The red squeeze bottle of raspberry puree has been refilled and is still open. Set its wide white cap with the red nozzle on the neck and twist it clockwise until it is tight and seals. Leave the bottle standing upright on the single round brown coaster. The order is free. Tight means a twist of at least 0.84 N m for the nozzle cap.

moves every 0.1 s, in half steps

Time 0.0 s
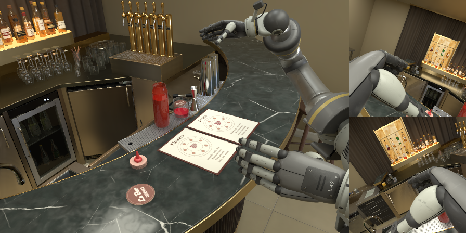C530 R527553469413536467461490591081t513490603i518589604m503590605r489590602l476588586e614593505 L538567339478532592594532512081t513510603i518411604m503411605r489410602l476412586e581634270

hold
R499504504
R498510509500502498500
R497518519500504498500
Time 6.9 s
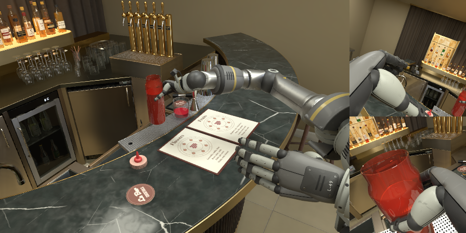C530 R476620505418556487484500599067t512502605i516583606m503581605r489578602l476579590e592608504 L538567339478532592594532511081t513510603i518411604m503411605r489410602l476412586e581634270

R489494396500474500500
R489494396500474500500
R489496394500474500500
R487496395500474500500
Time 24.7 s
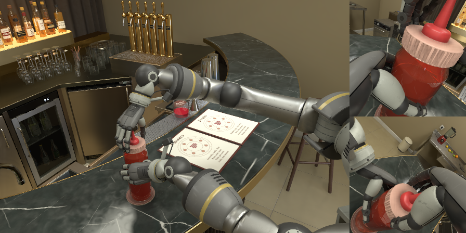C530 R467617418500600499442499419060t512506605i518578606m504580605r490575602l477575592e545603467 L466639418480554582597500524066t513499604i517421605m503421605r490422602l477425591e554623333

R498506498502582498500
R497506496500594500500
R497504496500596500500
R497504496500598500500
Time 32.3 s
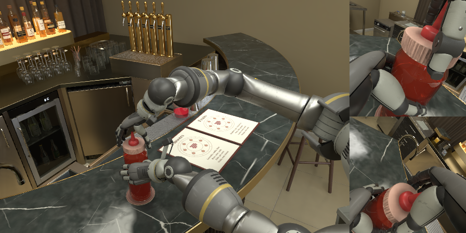C530 R466618418500600501401500515081t512492604i518588604m503588605r489584602l477583588e546592467 L466639418480554582597500524065t513498604i517421605m503421605r489422602l477426591e554623333

R502498498498402500500i499498501
R500500500498402500500i500497501m500497500
R500502500500404500500i500497500
R500500502500404500500m500497500e489512484
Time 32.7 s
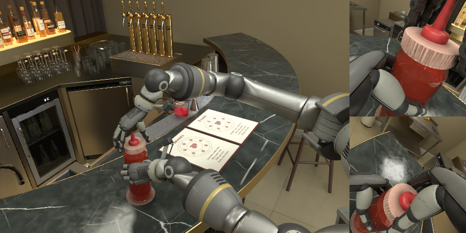C530 R466618418500600500412500453079t512494604i517585605m503586605r489584602l477583588e548597471 L466639418480554582597500524065t513498604i517421605m503421605r489422602l477426591e554623333

R502500500498414500500
R500498500498450502500
R500500500
hold
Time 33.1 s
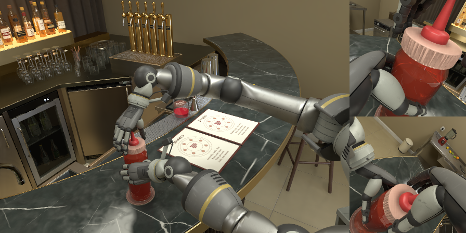C530 R466618418500600499445499417076t512495605i517584605m503584605r489584602l477583588e545599467 L466639418480554582597500524065t513498604i517421605m503421605r489422602l477426591e554623332

hold
Rt500502500i500496500m500498500r500498500l500498501
Rt500505500i500494500m500496500r500496500l500496502
Ri500494500m500496500r500495500
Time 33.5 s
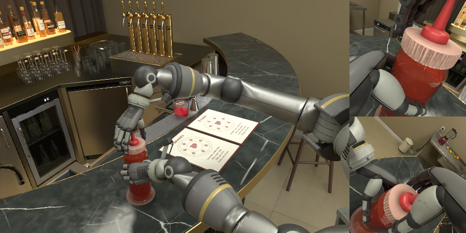C530 R466618418500600499445499417071t513497605i517580605m503582605r489582602l477582589e545599467 L466639418480554582597500524065t513498604i517421605m503421605r489422602l477426591e554623332

Rt500504500i500494500m500495500r500495500l500496502
Rt500504500i500494500m500495500r500495500l500496502
Rt500504500i500499500m500495500r500495500l500496502
Rt500499500m500495500r500495500l500496501
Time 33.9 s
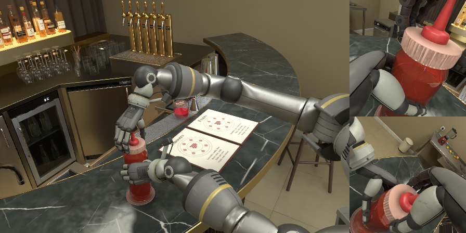C530 R466618418500600500445499417063t513501605i517576605m503577605r490575602l476576591e545599467 L466639418480554582597500524065t513498604i517421605m503421605r489422602l477426591e554623333

Rt500510501i500493501m500498500r500495500l500496500
Rt501528498i500483500m500493499l500498500
Rt503544491i500475497m500489498l500500499
R500500500500512500500t503544490i499475497m500488499r500494499l500502499
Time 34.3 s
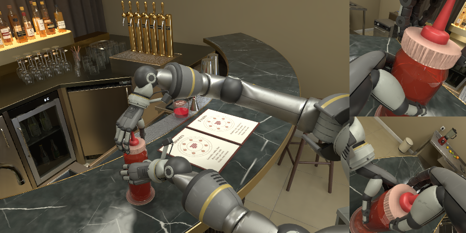C530 R466618418500600500445499417059t513504605i518575605m503576605r489572602l477570593e545599467 L466639418480554582597500524065t513498604i517421605m503421605r489422602l477426591e554623333

R500500500502544500500t502543489i499474496m501487498l499502499
R498500500502574500500r500493499l499502499
R498500500500588500500l499502498
R498500500498590500500e509474506
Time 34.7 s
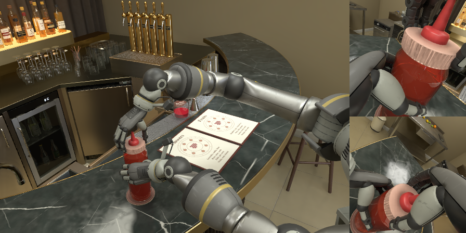C530 R466618418500600501413500451059t513504605i518575605m503576605r489571602l477569593e548597471 L466639418480554582597500524065t513498604i517421605m503421605r489422602l477426591e554623333

R498500500498590500500
R498500500500590500500
R498500500500590500500
R498500500500586500500
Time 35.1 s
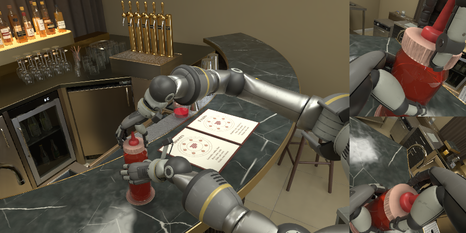C530 R466618418500600500401500517059t513504605i518575605m503576605r489570602l477571591e547592467 L466639418480554582597500524065t513498604i518421605m503421605r489422602l477426591e554623333

R498500502500574500500
R498500502500564500500
R498500502500560500500e481484455
R500500502500558500500 Lt504455490m500514499
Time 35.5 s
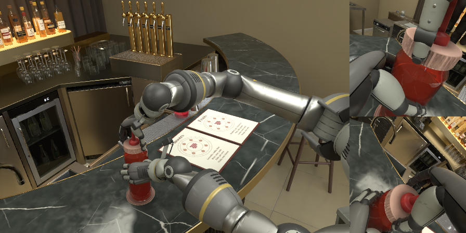C530 R465618418500600500419500558058t510504605i519574605m504576605r489571602l477571591e542589457 L466639419480554582597500524065t512498604i518421605m503421605r490422602l477426591e554623333

R500500502502560500500t509544490i497476497r501493500
R500500502502554500500t513544490r501493500
R500500500500532500500t517543490
Rt520544490m498486499
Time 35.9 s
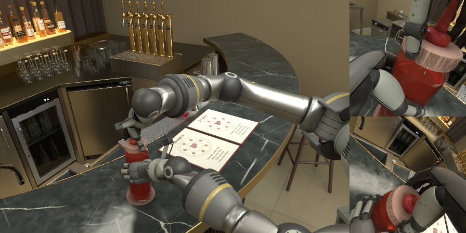C530 R465618418499600500447499585057t501504603i520572605m506576605r490573602l477571591e539588448 L466639419482553583598500522065t511498604i519422605m504421606r490422602l477426591e554623333

Rt522544490r500492500 Lt507455490i498526498
Rt523544489m497486498
R500500500500508498500t524544489
R500500500500516498500 Lt509455490m499515498
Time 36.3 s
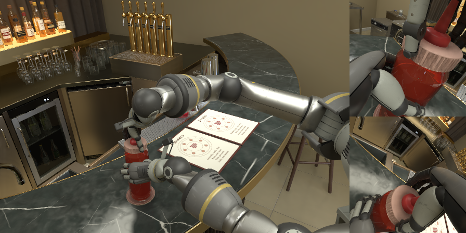C530 R465618418499600501447499585058t504504604i520573605m505576605r490572602l477571591e539588448 L467639419482553583598499521065t511498604i519422605m504421606r490422602l477426591e554623333

R500500502500520498500t523545488
hold
R500500500498510498500
hold
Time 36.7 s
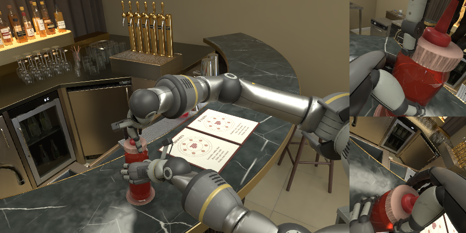C530 R465618418500600500453499588058t506504604i520573605m504576605r490572602l477571591e538588447 L466639419483554583598499521065t511498604i519422605m504421606r490422602l477426591e554623332

Ri495476496m497487498 Lt510455490r499507500
Rt515530496i497483498m499491499r500496500 Lt507469497i498517500m499510500r500504500
Rt504507501i499496500m500498500r500499500 Lt502493500i499504500m500502500r500501500
Rt500499500i501500500m501500500r500501500 Lt500501500i500499500m500499500r500499500e500492498
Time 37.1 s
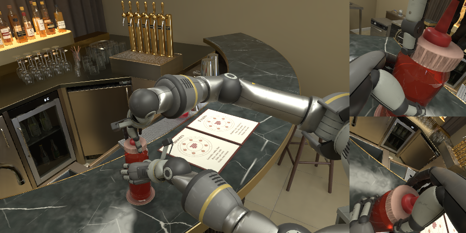C530 R465618418500600500453500588059t507503604i520573605m504576605r489573603l477571591e538588446 L466639418482554583598500521066t511499604i519422605m504420606r490423602l477426591e554623332

Ri500501500m500501500l500501500 Ll500499500
R502498498500504500500t501500500r500501500l500502500 Li500499500m500499500r500498500e498490500
R502490498500500502500t499500500i499501500m500501500r500501500l500502500 Lt500499500i500499500l500498500
R502476500501496504500t500497500i499503500m500503500r500504500l500504500 L500498500t500501500i500496500m500496500r500496500
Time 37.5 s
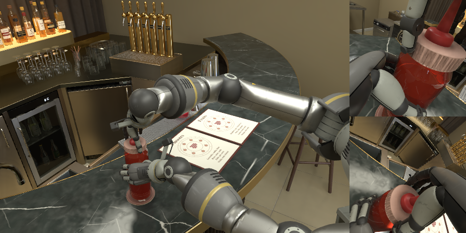C530 R465618418499600500454499589063t507501604i521576605m505578605r489574603l477573591e538588446 L466639418480554582597499524070t511502604i519420605m504419606r490421602l477424591e553621332

R502458500501492506500t502493500i498508500m499508500r500509500l501506499 L501498494t501507500i499495501m500493500r500493500l500493497
R506448499501486508500t504491500i497508500m499510500r500511500l501509497e513472514 L505496481t501510499i499494500m499492500r500493500l500491496e498488476
R512448500504480511500t505491499i498507500m499508500r500509500l500511495e517472527 L508494466i499495499r500493500e498480456
R518454501505478515500i499506499r500508499e522480541 L511490451t501503499r500495500l500494497e499478441
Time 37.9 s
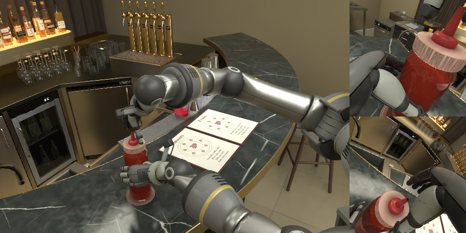C530 R466607418493600502446495584081t510492604i518585605m504588605r489585603l477583589e541583450 L467638414480554582597500524081t512511603i518413605m504411606r490413602l477416588e553619327

R525468502505476517500t503497499 L515488436t501500500l500495497e505488426
R533480502505474517500 L515488426i500498499e509492419
R536488499503472518500t501500500r500501500 L516486422l499498499
R539490501504470520500 L517482426
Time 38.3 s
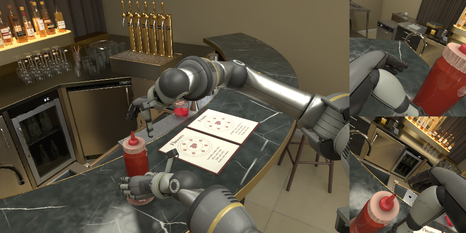C530 R473602419479598503432483571081t513489603i518589604m504589605r489590602l476587586e547583461 L470635399480554582597500524081t513511603i518414605m503410606r490410602l477413586e555616310

R539490503506470519500 L513484439
R539492503505474517500 L512490453
R533496502505476515500 L506494466
R527496501504480511500 L502496479
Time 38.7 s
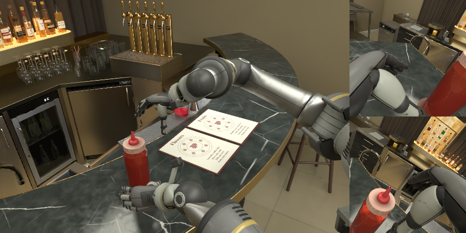C530 R480600419465594501422470555081t513490603i518589604m504589605r489590602l476587586e553585473 L473633387480554582597500524081t513511603i518414605m503410606r490410602l476412586e558615299

R518496501501486508500
R510498500501492506500 L500500498
R504500501500496502500
hold
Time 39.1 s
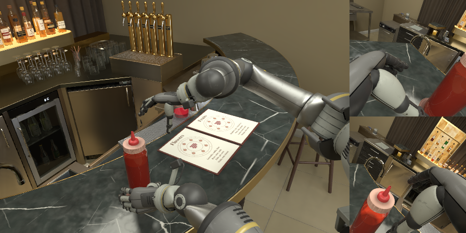C530 R483599419461592499419466549081t513490603i518589604m504589605r489590602l476587586e556587477 L473633387480554582597500524081t513511603i518414605m503410606r490410602l476412586e558615298

L500500500
hold
hold
hold
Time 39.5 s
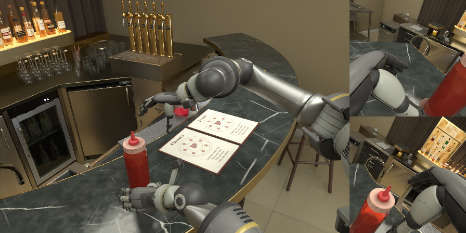C530 R483600419461592499419466549081t513490603i518589604m504589605r489590602l476587586e556587477 L473633387480554582597500524081t513511603i518414605m503410606r490410602l476412586e558615298

hold
hold
hold
hold
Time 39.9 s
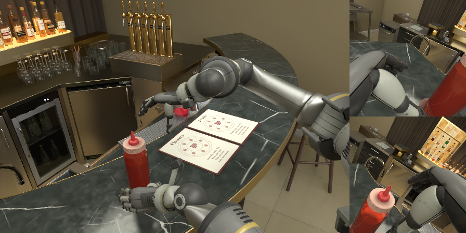C530 R483600419461592499419466549081t513490603i518589604m504589605r489590602l476587586e556587477 L473633387480554582597500524081t513511603i518414605m503410606r490410602l476412586e558615298

done
